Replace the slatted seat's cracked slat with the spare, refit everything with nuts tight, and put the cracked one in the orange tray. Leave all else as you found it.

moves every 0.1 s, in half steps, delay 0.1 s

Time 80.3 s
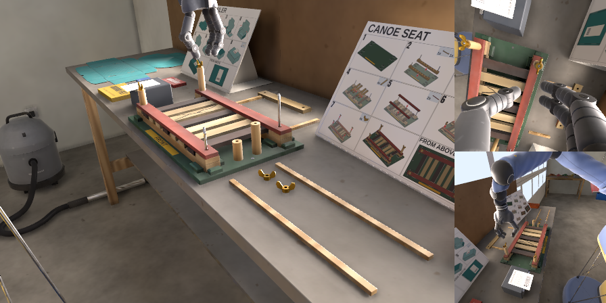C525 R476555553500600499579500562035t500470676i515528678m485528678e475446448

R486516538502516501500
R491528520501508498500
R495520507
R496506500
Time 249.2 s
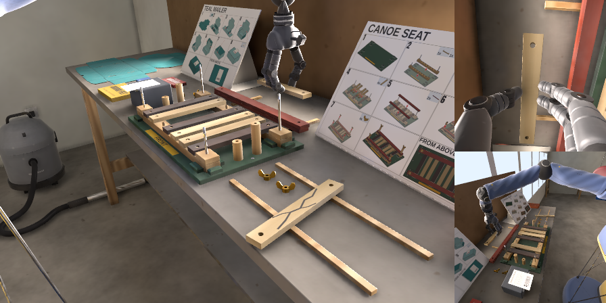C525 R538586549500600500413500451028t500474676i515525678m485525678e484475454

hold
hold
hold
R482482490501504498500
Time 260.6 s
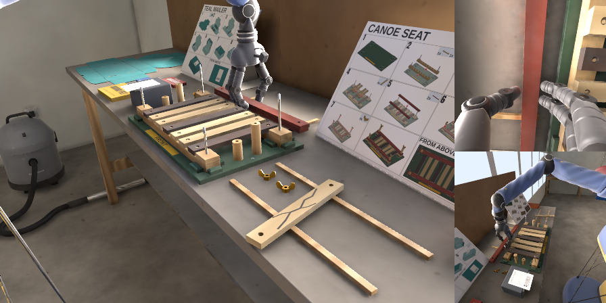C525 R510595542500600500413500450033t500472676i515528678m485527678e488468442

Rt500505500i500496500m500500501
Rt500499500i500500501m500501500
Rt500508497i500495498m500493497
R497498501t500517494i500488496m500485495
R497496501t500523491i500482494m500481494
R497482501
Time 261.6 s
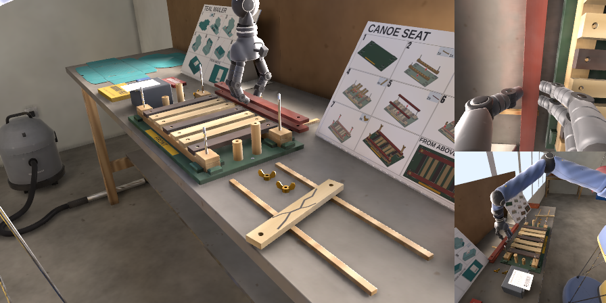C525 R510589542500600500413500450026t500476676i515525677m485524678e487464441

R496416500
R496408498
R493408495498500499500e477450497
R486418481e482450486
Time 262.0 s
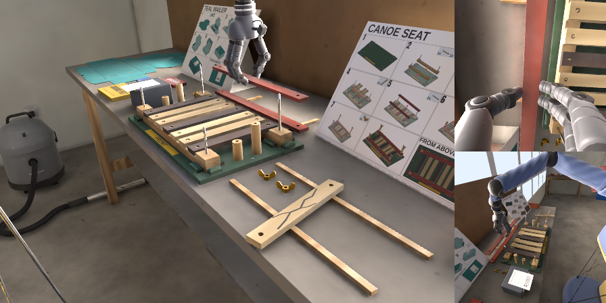C525 R510574542501600500413500450026t500476676i515525677m485524678e485456439

R479430463
R470454439
R462472421
R458486410497500501500
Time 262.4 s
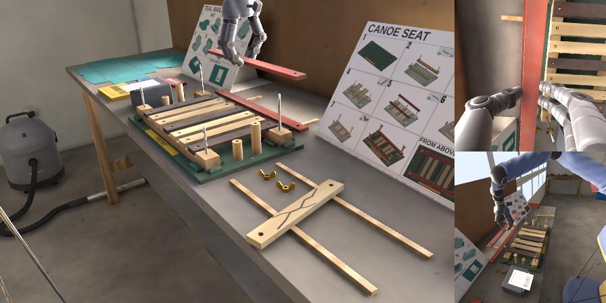C525 R506560535501600500413501450026t500476676i515525677m485524678e484446430

R456488409
R456492411e513484419
R456492409
R456490409
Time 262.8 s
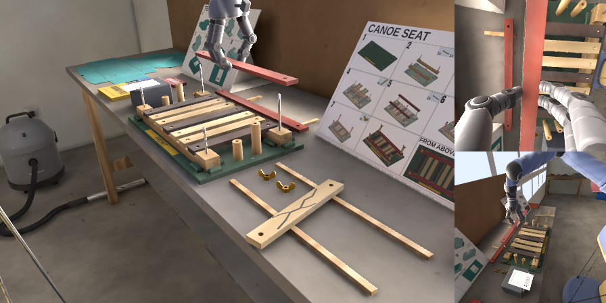C525 R497558514501600499413501450026t500476676i515525677m485524678e488441407

R456492409
R456490409
R456490409e501492418
R456490409e498492419
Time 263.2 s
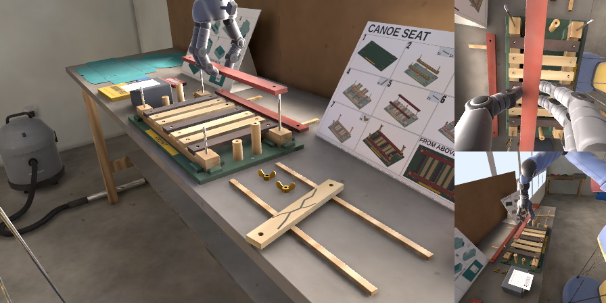C525 R488557494501600499413501450026t500476676i515525677m485524678e489439388

R458490415e496496422
R464492428e499502432
R473494447e498502449
R484496471
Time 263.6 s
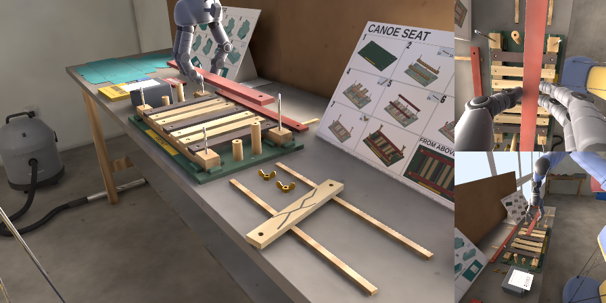C525 R481556479501600499413501450026t500476676i515525677m485524678e488438376

hold
hold
hold
hold
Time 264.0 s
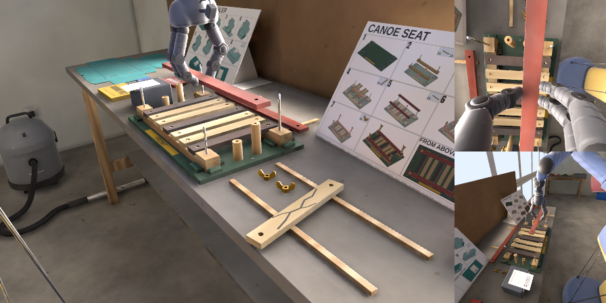C525 R480556475501600499413500450026t500476676i515525678m485524678e487438373

hold
hold
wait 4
R476502516
R453510534
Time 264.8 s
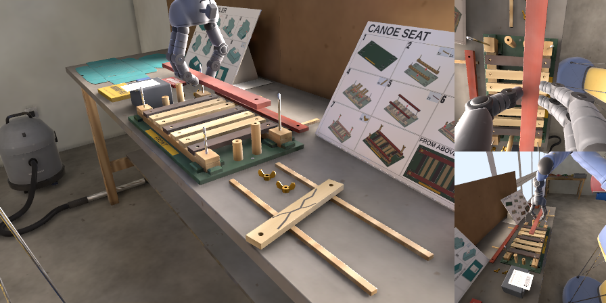C525 R480556475501600499413500450026t500476676i515525677m485524678e487438373

R435516550
R427518558e504502571
R420520559e501502579
R421520557e499506578
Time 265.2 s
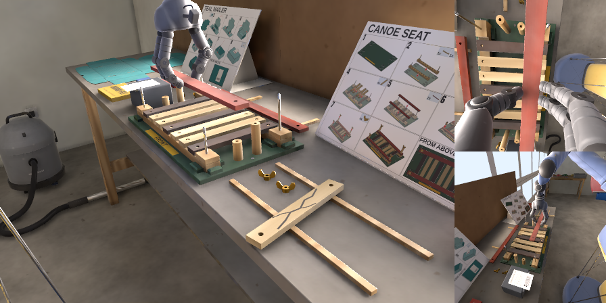C525 R468559484501600498413500450026t500476676i515525678m485524678e488438385

R430522551e500512570
R445524542e501514559
R465532526
R482536512
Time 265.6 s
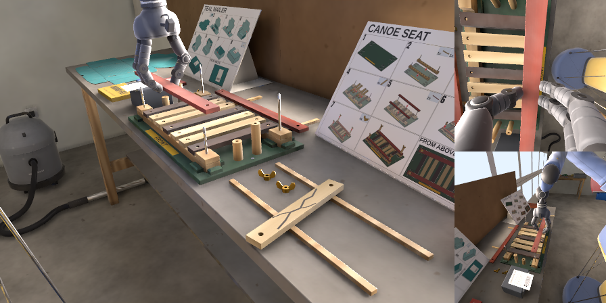C525 R453565496501600498413500450026t500476676i515525677m485524678e488440403

R495524502
R497506501
hold
hold
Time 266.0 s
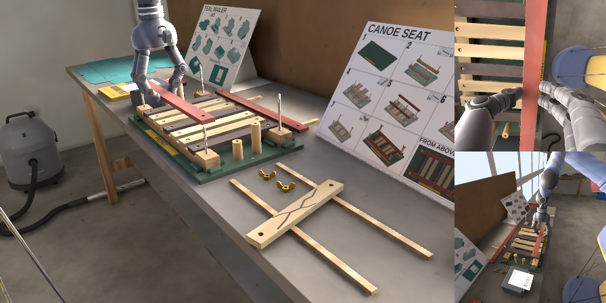C525 R452570496501600498413500450026t500476676i515525677m485524678e489442405

hold
hold
R498506499
R498516499
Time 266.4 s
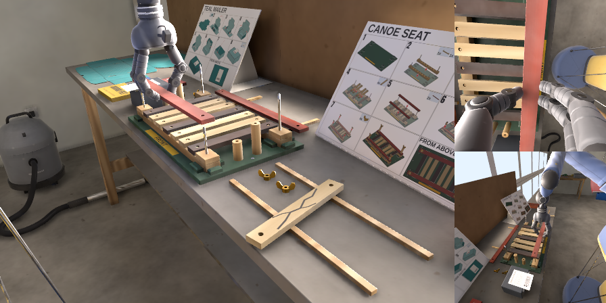C525 R452570497501600499413500450026t500476676i515525677m485524678e489442405

R497520501
R497516501
R497514501
R497514501
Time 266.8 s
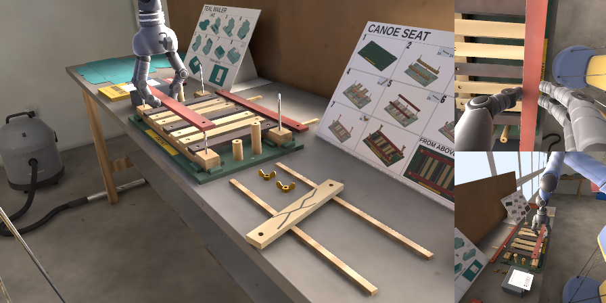C525 R452574497501600499413500450026t500476676i515525678m485524678e490445406

hold
hold
hold
R497514501
R497530501i500482494m500482494e508518512
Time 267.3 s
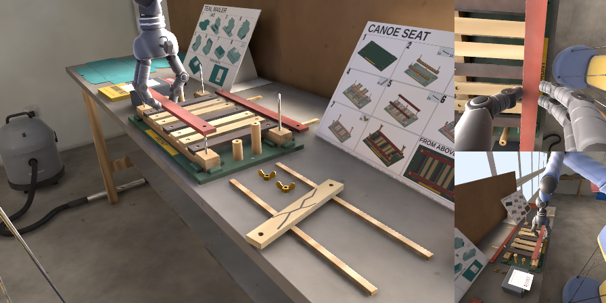C525 R452576497501600499413500450026t500476676i515525678m485524678e491447407

R497540501
R496536500
R496534498
R498526499
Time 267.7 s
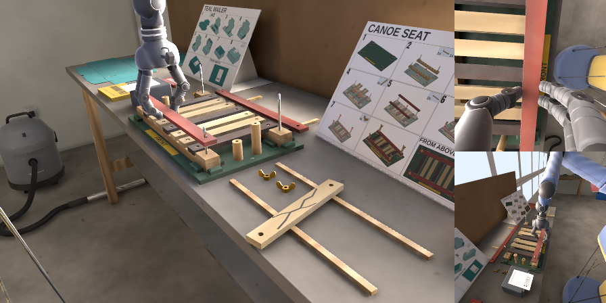C525 R452583497501600498413500450026t500476676i515525678m485524678e492450409

R497518501
R497514501
R497508501
hold
